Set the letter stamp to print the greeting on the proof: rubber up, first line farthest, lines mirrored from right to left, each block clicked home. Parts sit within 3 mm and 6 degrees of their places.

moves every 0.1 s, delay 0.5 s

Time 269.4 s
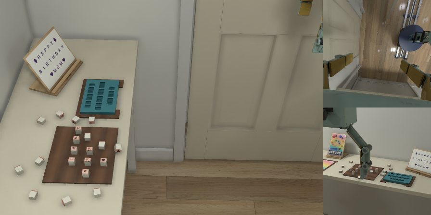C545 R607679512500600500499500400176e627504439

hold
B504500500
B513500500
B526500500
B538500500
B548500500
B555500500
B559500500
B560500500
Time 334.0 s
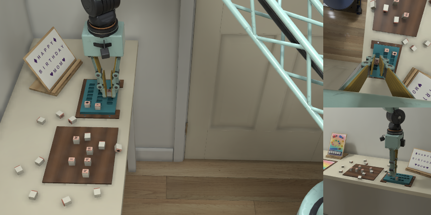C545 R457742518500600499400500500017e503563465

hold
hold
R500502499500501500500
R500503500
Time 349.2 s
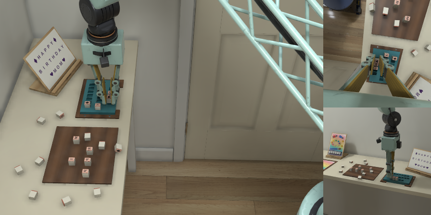C545 R457745514500600500400500501017e501563463

R500504499500501500500
R499504499
R499503500
R500502500
R501501499
hold
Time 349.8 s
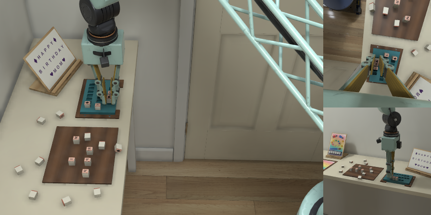C545 R458745514500600500400500501017e501563463

R502501500
R501502500499500500500
R500505500
R500509499
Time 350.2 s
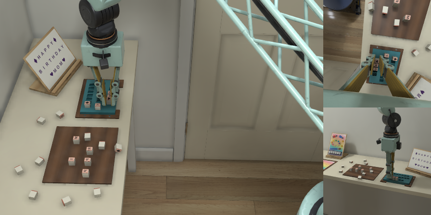C545 R457747513500600500400500502017e501564463

R500511499
R500511499
hold
hold
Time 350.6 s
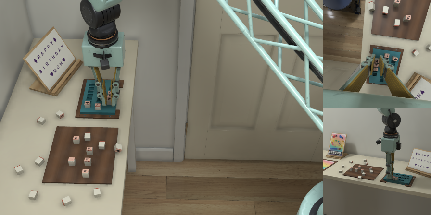C545 R457747513500600500400500501017e501564464

R501507499
R500504499499500500510
R500503499499500500506
hold
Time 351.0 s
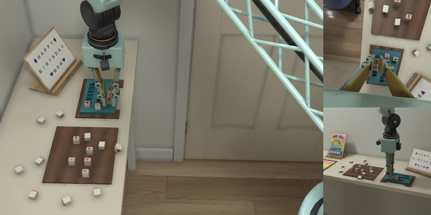C545 R457748513500600501400500502017e501565464

hold
hold
hold
R500499500
R500494500
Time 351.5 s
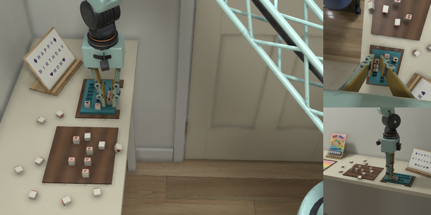C545 R457749513500600500400500502027e500566464

R500489499
R500483491497499500500
R500481481493498500500
R500487466488497500500
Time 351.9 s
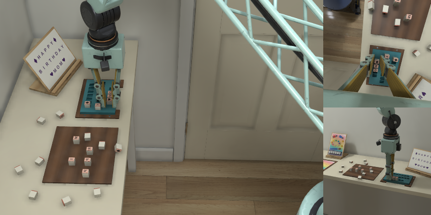C545 R457748513500600500400500502023e501566464

R500496454484496499500
R499501448482496499500
R499500448481496499500
R499500448480496499500
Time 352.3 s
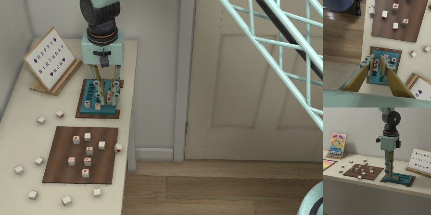C545 R457743511499600498400499501023e502562463

R499501448480495499500
R499500447480495498500
R499499447480496498503
R499500448480496498500
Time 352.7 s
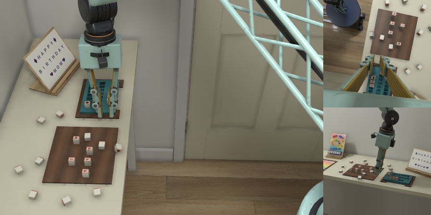C545 R457741489501597474400500495023e500562461

R499500448480496498500
R499500447480496497500
R499500447480496497500
R500501449481496497500
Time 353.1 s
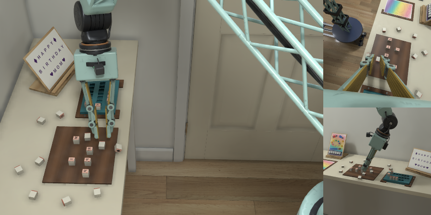C545 R457741467506587451401500488023e495568461

R500502454482497497500
R500506468487498497500
R500509485493499499500
R500508495
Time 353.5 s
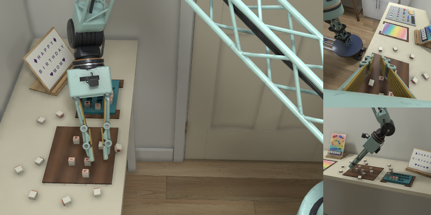C545 R456740445513571431402500481026e488579460

R500506499
hold
hold
R500500500
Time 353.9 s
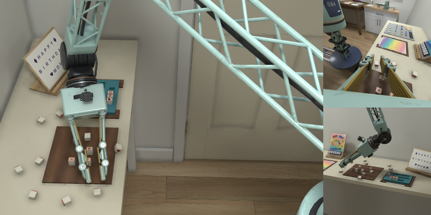C545 R456742431519559422403501477026e482587459

hold
R500502500
R499511500500501500500
R499520500500502500500
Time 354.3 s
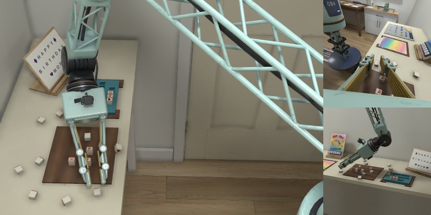C545 R456744431518558420403500478026e482591460

R500519500
R501512500500501500500
R500505500500501500500
R500503500
hold
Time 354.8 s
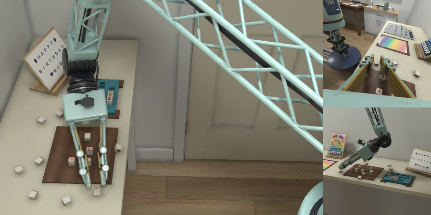C545 R456748431517558420402500479026e481595461

R500500500501500500483
hold
R500500500500500500500
hold
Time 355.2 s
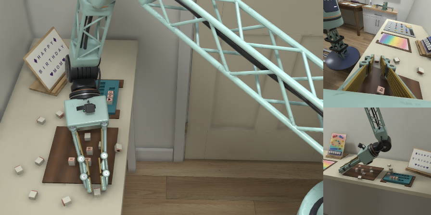C545 R456752431517557419402500480026e481598462

hold
hold
R500500500
R500495500
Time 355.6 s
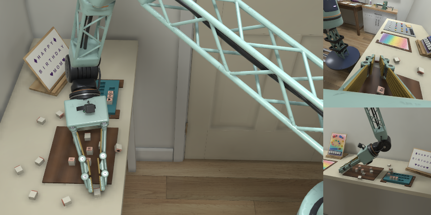C545 R456752431516558420402500480018e481598462

R500487500
R500477501
R499472502501498500500
R497478505504492501500
R495487509507487502500
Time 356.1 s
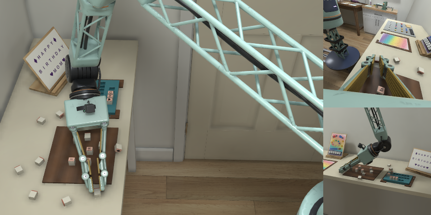C545 R456752431516557420402500480017e481597462

R493495511509484502500
R493498513510483503500
R492501512511483504500
R492501512511483505500
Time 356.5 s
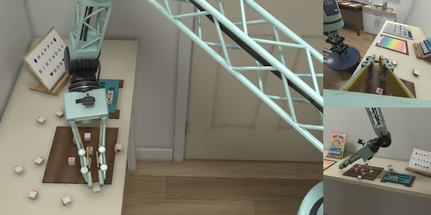C545 R456742432517559421402499478017e482587459

R493501512511483506500
R493501513511483506500
R492501513510483507500
R492500513509483507500
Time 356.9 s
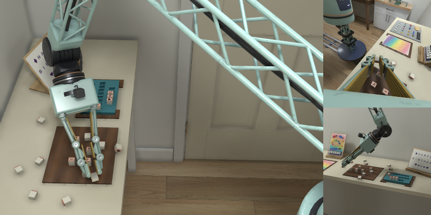C545 R453740437530569434410499457017e477582450

R492500512509483508500
R492501512509483509500
R492500513508483509500
R493500512507483509500
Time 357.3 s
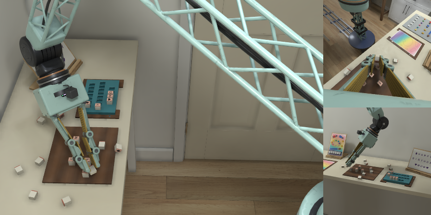C545 R451740441537579451420499439017e474577443

R492500512507484510500
R493499512506484510500
R492500513505484510500
R492500513505484511500
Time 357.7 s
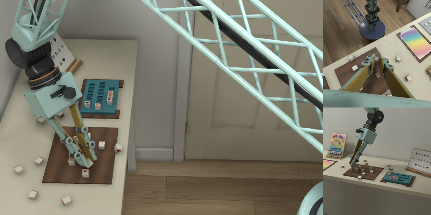C545 R447740447537588469438499422017e473569435

R493500512504484511500
R493499512503484511500
R492499512502484511500
R492500512501484511500
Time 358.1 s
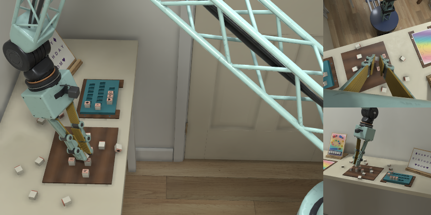C545 R444740453528595487461499408017e475560429

R493499513501484511500
R493499513500484512500
R494500511499485511500
R493500510498487510500
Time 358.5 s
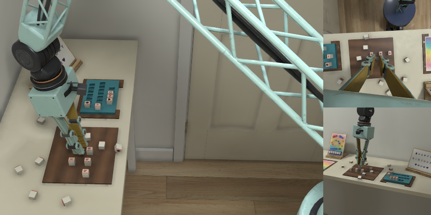C545 R441740457517598496482499402017e478555429

R494500509498488509500
R494499509498488509500
R495499510498488509500
R494500510497488508500
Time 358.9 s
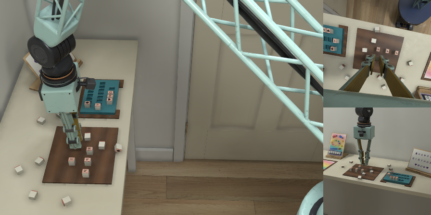C545 R437740463499600500509500400017e484551433

R494500509496487508500
R493500510495486509500
R493500511495485510500
R492500512494484511500
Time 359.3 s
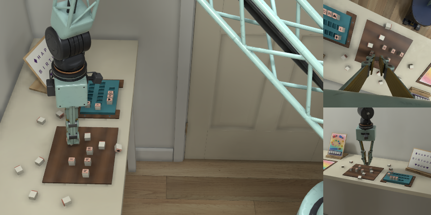C545 R435740467489599497525500403017e487551437

R492499512493484511500
R493499512492484510500
R493500512492484510500
R493500512492484509500
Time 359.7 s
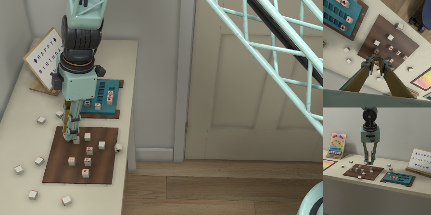C545 R433740471479597489544499410017e491553444

R493500511491484508500
R494506510492486507500
R495516508493489506500
R497520504495493505500
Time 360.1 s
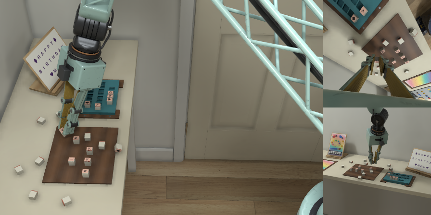C545 R429740477470591473566499425017e497562458

R499519502
R500511500500500501500
R500505499
hold
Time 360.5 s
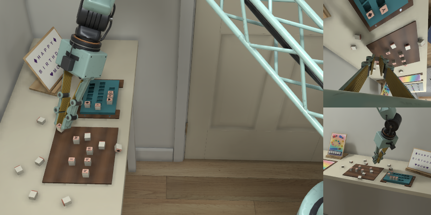C545 R426741481469584456581499442017e497576468

hold
R500501500
R500504500
R500507500
